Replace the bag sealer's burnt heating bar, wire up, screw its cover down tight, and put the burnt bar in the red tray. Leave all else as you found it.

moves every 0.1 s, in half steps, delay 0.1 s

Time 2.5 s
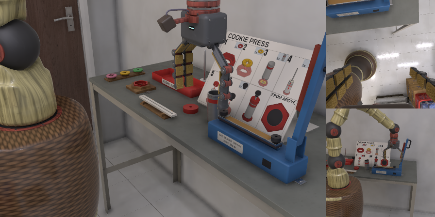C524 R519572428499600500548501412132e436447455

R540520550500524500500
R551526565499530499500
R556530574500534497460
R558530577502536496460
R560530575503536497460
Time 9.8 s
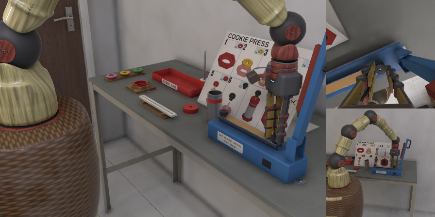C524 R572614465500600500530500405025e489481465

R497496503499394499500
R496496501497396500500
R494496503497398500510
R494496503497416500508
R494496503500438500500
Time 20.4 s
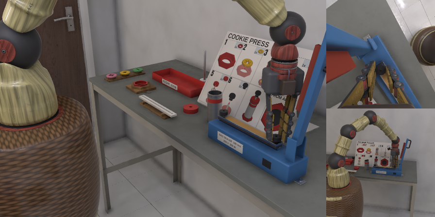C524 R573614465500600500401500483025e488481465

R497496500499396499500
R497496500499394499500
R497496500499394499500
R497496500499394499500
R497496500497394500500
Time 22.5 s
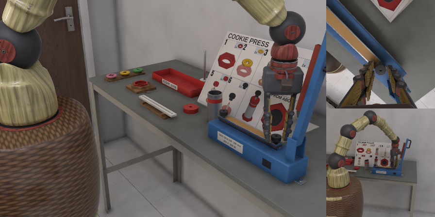C524 R573614465500600500599500487033e488481465

R497496500500534500500
R497496500500568500500
R497496500500592500500
R499496501501600499500
R499496501501604499500
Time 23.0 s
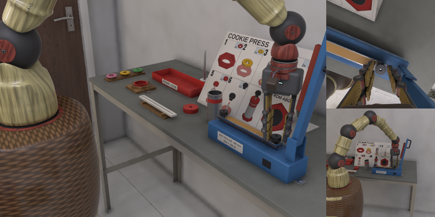C524 R573614465500600500581500441033e488481465

R496496501500604500500
R496496501500604500500
R497496500500606500500
R497496500501606499500
R497496500501606499500
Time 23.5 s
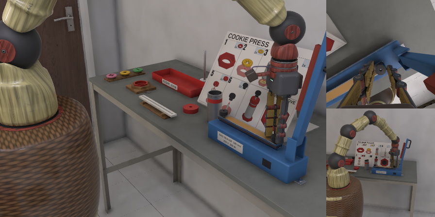C524 R573614465500600500500500400033e488481465

R496496501500604500500
R497496500501604501500
R499496501501606499500
R497496500501606499500
R496496501500604500500
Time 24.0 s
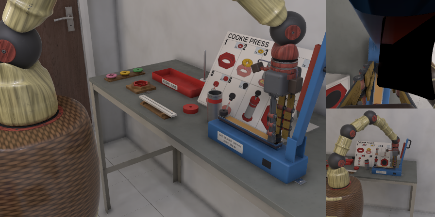C524 R573614465500600500419500442033e488481465

R496496501500604500500
R499496501500606500500
R499496501501606499500
R497496500501604499500
R496496501500604500500
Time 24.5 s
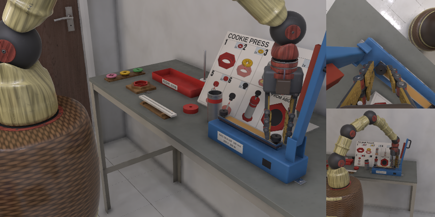C524 R573614465500600500405500532033e488482465

R496496501500606500500
R499496501500602500484
R497496500501584499500
R497496500500562500500
R496496501500534500500
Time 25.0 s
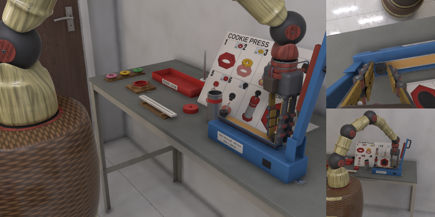C524 R573614465500600500461500592033e488481465

R497496503500506500500
R499496501500468500500
R497496500499434499500
R497496500499410499500
R497496500500398500500
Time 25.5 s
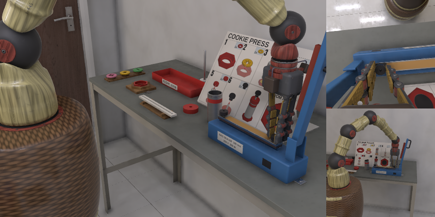C524 R572614465500600500442500582025e488481465

R497496500500396500500
R499496501500396500500
R499496501500394500500
R499496501499394499500
R499496501499394499500
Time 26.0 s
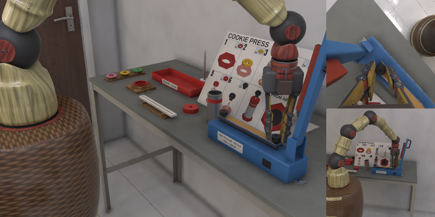C524 R572614465500600500400500501025e488482465

R499496501500396500500
R499496501500396500500
R499496501499394499500
R497496503499394499500
R497496503500394500500
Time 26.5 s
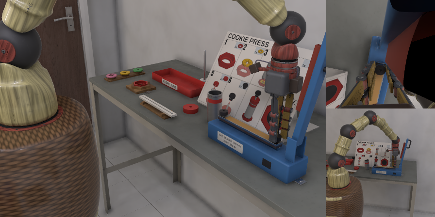C524 R573614465500600500440500420025e488482465

R497496503500394500500
R496496501500396500500
R496496501500396500500
R496496501499394499500
R496496501499394499500
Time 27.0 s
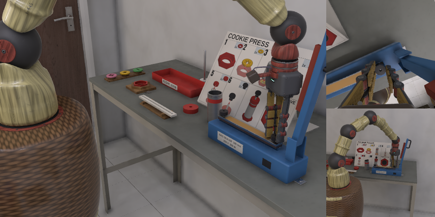C524 R573614465500600500530500404025e488481465

R496496501497394500500
R496496501499394501500
R496496501497398500510
R496496501499416499508
R496496501500438500500
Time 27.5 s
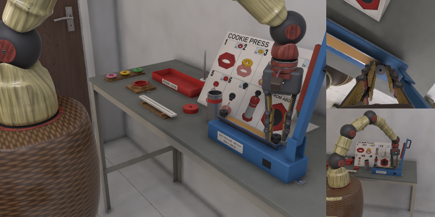C524 R573614465500600500594500466025e488481465

R496496501500466500500
hold
hold
hold
hold
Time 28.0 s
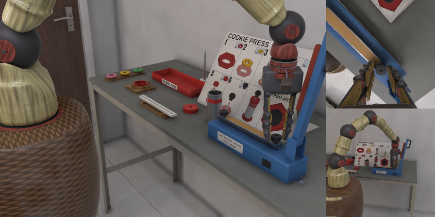C524 R572614465500600500599500487033e488481465

hold
R497496500500534500500
R497496500500568500500
R497496500500592500500
R497496500500600500500
R497496500500604500500
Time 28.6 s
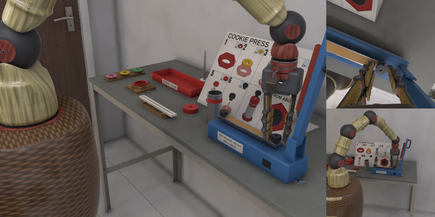C524 R572614465500600500581500441033e488481465

R497496500500606500500
R499496501501606499500
R499496501501604499500
R496496501500604500500
R496496501500606500500
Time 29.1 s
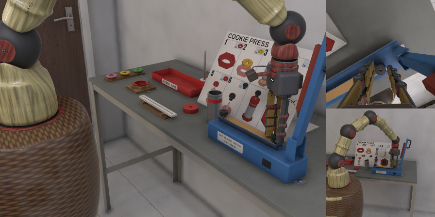C524 R573614465500600500500500400033e488481465

R497496500500606500500
R497496500501604499500
R497496500501604499500
R496496501500606500500
R496496501500606500500
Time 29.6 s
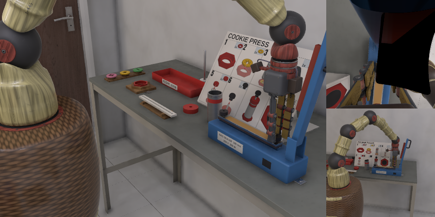C524 R573614465500600500419500441033e488481465

R499496501500604500500
R499496501501604499500
R497496500501606499500
R497496500500606500500
R497496500500606500500
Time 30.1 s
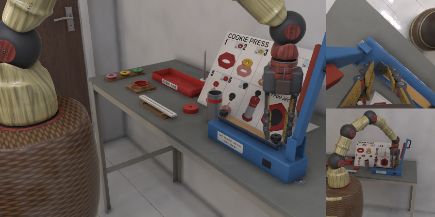C524 R573614465500600500405500532033e488481465

R497496503500604500500
R496496501501602499484
R499496501501584499500
R497496500500562500500
R497496500500534500500
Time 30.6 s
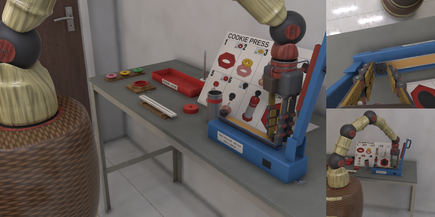C524 R573614465500600500461500592033e488481465

R499496501500506500500
R497496500499468499500
R497496500499434499500
R497496500499410499500
R497496500500398500500
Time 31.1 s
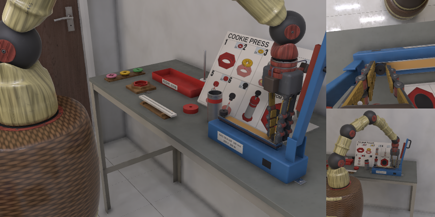C524 R572614465500600500443500582025e488481465

R499496499500394500500
R499496499499394499500
R497496500499394499500
R499496501499396499500
R499496501499396499500
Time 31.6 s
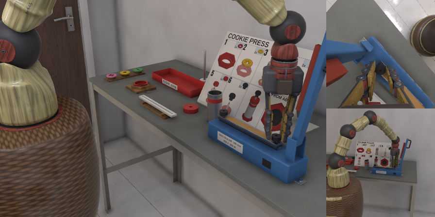C524 R572614465500600501400500502025e488482465

R499496501499394499500
R499496501499394499500
R499496501499394499500
R499496501499394499500
R499496501500396500500
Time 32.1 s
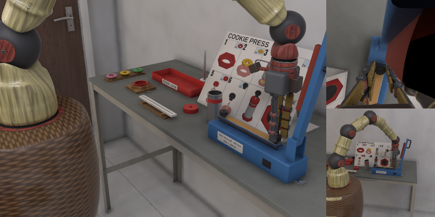C524 R572614465500600500440500420025e488482465

R499496501500396500500
R499496501499394499500
R499496501499394499500
R497496503500394500500
R497496503497396500500
